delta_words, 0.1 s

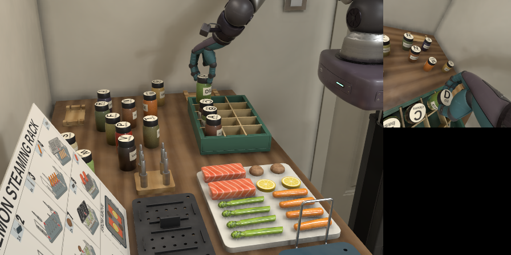R 37 396 1199, 0 100 0, -70 0 71, 34, tips 16 20 124, 24 68 126, 6 69 125, -10 43 56, -22 42 51. Base. Camera 1408, 0 43 90, 100 -1 0

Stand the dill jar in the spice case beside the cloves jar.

R down 49 away 1 tipaway 0 close 14t501517497i499493498m500492497r500499500l501500500
